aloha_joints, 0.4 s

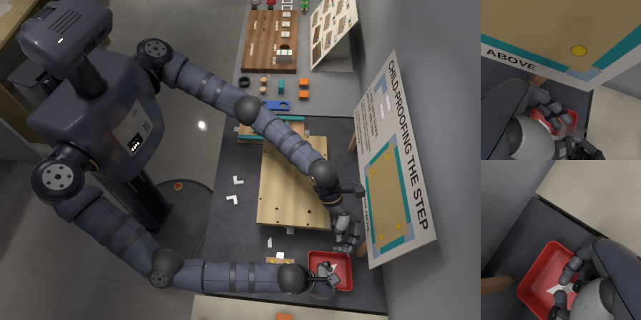R joints 57 14 -48 47 53 -54 92, 754 -94 65, 20 81 -55, 55 -56 -62, 0, tips 17 36 106, 18 58 108, 7 44 69, -10 40 61, -22 40 55. L joints 68 2 -53 46 49 -58 101, 758 -53 173, 17 -82 -54, -66 -50 56, 13, tips 15 -33 124, 24 -61 125, 6 -61 125, -11 -43 56, -22 -42 51. Torso joints 660. Base. Camera 646 -363 1035, -26 47 -85, 92 38 -7
[1.187, 0.032, -0.924, 0.809, 0.854, -1.017, 1.766, 0.13, 0.015, -0.033, 0.124, 0.024, -0.061, 0.125, 0.006, -0.061, 0.125, -0.011, -0.043, 0.056, -0.022, -0.042, 0.051, 1.003, 0.247, -0.831, 0.815, 0.931, -0.951, 1.609, 0.00, 0.017, 0.036, 0.106, 0.018, 0.058, 0.108, 0.007, 0.044, 0.069, -0.010, 0.040, 0.061, -0.022, 0.040, 0.055, 0.660, 0.000, 0.000, 0.000]

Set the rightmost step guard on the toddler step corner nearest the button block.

[1.193, 0.044, -0.930, 0.826, 0.886, -1.043, 1.665, 0.00, 0.017, -0.044, 0.121, 0.022, -0.052, 0.122, 0.006, -0.057, 0.123, -0.010, -0.042, 0.056, -0.022, -0.042, 0.051, 1.000, 0.296, -0.828, 0.894, 0.940, -0.988, 1.579, 0.00, 0.017, 0.036, 0.106, 0.018, 0.058, 0.108, 0.006, 0.044, 0.071, -0.010, 0.040, 0.065, -0.021, 0.039, 0.059, 0.660, 0.000, 0.000, 0.000]
